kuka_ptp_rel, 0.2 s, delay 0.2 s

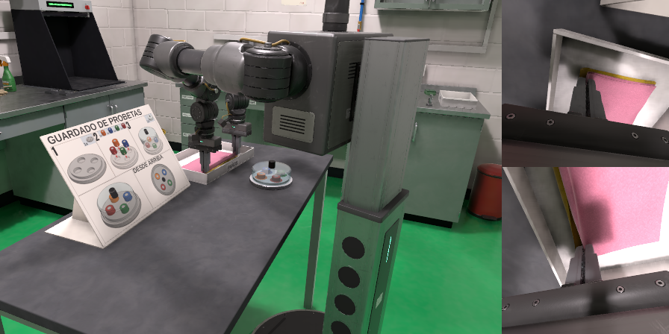R joints 94 22 -122 94 -60 2 61, 532 -199 33, 0 0 -100, 98 19 0, 2. L joints 93 -1 -119 89 -61 3 -78, 489 23 32, 0 0 -100, 98 20 0, 2. Torso joints 740. Base. Camera -418 937 532, 57 -74 -36, -79 -62 3

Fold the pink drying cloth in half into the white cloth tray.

R: GRIP(24.4)
L: PTP_REL {A1 0.01, A2 0.02, A3 0.01, A4 0.05, A5 0.00, A6 -0.02, A7 0.03}
L: GRIP(24.4)
